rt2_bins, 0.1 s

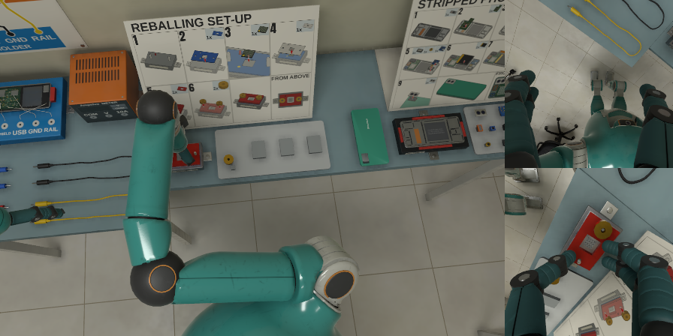R 517 -132 81, 1 1 -100, 99 11 1, 32, tips 0 -25 146, 12 24 147, -12 24 147. L 468 194 274, 0 0 -100, 0 -100 0, 126, tips 0 75 145, 12 -74 147, -12 -74 147. Base. Camera 162 -96 987, 23 -16 -96, -58 -81 0

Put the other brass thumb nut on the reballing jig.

0 122 118 128 127 128 163 189 128 128 128 128 128 128 128 128 128 128 128 128 128 128 128 0 128 128 128 128 128 128 128 128 128 128 128 128
